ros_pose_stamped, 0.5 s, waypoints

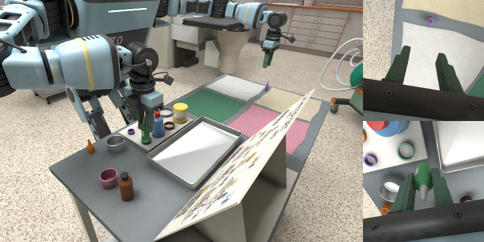R 423 -190 103, 0 -1 -100, 100 -1 0, 25. L 514 576 135, 0 0 -100, -1 -100 0, 40. Base. Camera 837 -552 472, -51 67 -54, 78 62 3
right_pose: {position: {x: 0.4229, y: -0.1904, z: 0.1033}, orientation: {x: 0.711, y: 0.703, z: -0.003, w: 0.002}}
right_gripper: {position: 0.0250}
left_pose: {position: {x: 0.5144, y: 0.5761, z: 0.1350}, orientation: {x: 1.000, y: -0.003, z: 0.002, w: 0.001}}
left_gripper: {position: 0.0400}
base: {forward: 0.0000, left: 0.0000, turn_left: 0.000}

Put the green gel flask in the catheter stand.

right_pose: {position: {x: 0.3957, y: -0.1681, z: 0.0823}, orientation: {x: 0.711, y: 0.703, z: -0.001, w: -0.005}}
right_gripper: {position: 0.0217}
left_pose: {position: {x: 0.5143, y: 0.5762, z: 0.1356}, orientation: {x: 1.000, y: 0.001, z: 0.000, w: 0.001}}
base: {forward: 0.0003, left: -0.0005, turn_left: -0.001}
